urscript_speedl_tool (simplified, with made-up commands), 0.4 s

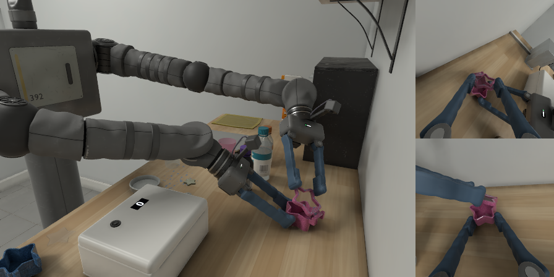R 169 364 509, 80 57 -21, -25 0 -97, 46. L 213 301 515, -9 61 -79, -92 -35 -16, 47. Camera 385, 0 35 94, 100 0 0

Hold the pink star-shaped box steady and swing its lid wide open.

right: speedl(in_tool([0.000, -0.001, 0.000, 0.00, 0.00, 0.00]), a=5)
right: rq_move(189)
left: speedl(in_tool([0.045, -0.008, -0.001, 0.11, 0.41, -0.51]), a=5)
left: rq_move(188)
